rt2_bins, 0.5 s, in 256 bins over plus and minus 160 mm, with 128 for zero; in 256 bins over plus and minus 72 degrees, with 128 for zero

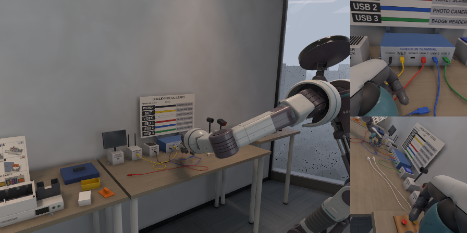R 593 -492 1087, 16 11 -98, 60 78 18, 9, tips 24 37 133, 26 80 135, 8 54 93. L 769 395 846, 9 -55 -83, -99 -17 1, 9, tips 24 -37 133, 26 -80 135, 9 -54 93. Base. Camera -478 1378 1425, 81 -55 -18, -56 -83 0

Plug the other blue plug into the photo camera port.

0 128 128 128 128 128 128 235 128 128 128 128 128 128 128 128 128 137 122 121 129 128 131 235 128 128 128 128 128 128 128 128 128 128 128 128
